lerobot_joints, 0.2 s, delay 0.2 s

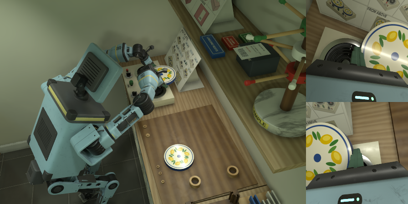R joints 141 1 -105 62 -102 75 79, 707 -9 112, 55 -12 -83, -26 -97 -3, 0. L joints 130 29 -84 66 -105 69 26, 762 209 122, 55 -9 -83, -22 -98 -3, 0. Torso joints 281. Base. Camera -112 -1225 1420, 36 61 -70, 83 -55 -6
{"right_j1.pos": 140.8, "right_j2.pos": 1.2, "right_j3.pos": -104.7, "right_j4.pos": 62.4, "right_j5.pos": -102.4, "right_j6.pos": 75.3, "right_j7.pos": 79.4, "right_grip.pos": 0, "left_j1.pos": 129.8, "left_j2.pos": 29.3, "left_j3.pos": -84.0, "left_j4.pos": 66.3, "left_j5.pos": -105.3, "left_j6.pos": 69.5, "left_j7.pos": 25.8, "left_grip.pos": 0, "t1.pos": 280.6, "forward.pos": 0.0, "left.pos": 0.0, "turn_left.pos": 0.0}

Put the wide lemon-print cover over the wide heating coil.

{"right_j1.pos": 140.8, "right_j2.pos": 1.1, "right_j3.pos": -104.4, "right_j4.pos": 62.6, "right_j5.pos": -102.4, "right_j6.pos": 74.6, "right_j7.pos": 79.2, "right_grip.pos": 0, "left_j1.pos": 129.7, "left_j2.pos": 29.0, "left_j3.pos": -83.7, "left_j4.pos": 66.4, "left_j5.pos": -104.6, "left_j6.pos": 69.3, "left_j7.pos": 25.6, "left_grip.pos": 0, "t1.pos": 280.6, "forward.pos": 4.2, "left.pos": 10.4, "turn_left.pos": 3.0}
